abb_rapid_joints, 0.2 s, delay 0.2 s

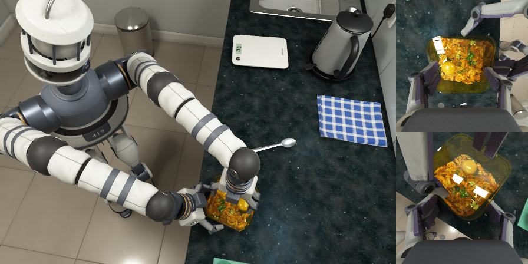R joints 140 -18 28 52 16 -48 -56, 522 156 934, 15 57 -81, 97 -26 0, 100. L joints 143 -9 -21 45 22 -85 -64, 541 211 972, 0 0 -100, -83 -56 0, 94. Torso joints 411. Camera 693 -20 1766, -42 30 -86, 58 81 0
T_ROB_R: MoveAbsJ [140.2,-17.6,28.4,52.0,16.0,-47.7,-56.4], vmax, fine, tool0;
T_ROB_R: g_MoveTo 100.3;
T_ROB_L: MoveAbsJ [143.4,-9.3,-21.3,45.4,22.5,-85.3,-63.9], vmax, fine, tool0;
T_ROB_L: g_MoveTo 94.5;
Set_torso [411.2];

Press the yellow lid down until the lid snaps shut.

T_ROB_R: MoveAbsJ [140.4,-17.6,28.4,51.9,16.0,-47.9,-56.3], vmax, fine, tool0;
T_ROB_L: MoveAbsJ [143.3,-9.3,-21.3,45.5,22.5,-85.2,-63.8], vmax, fine, tool0;
T_ROB_L: g_MoveTo 94.3;
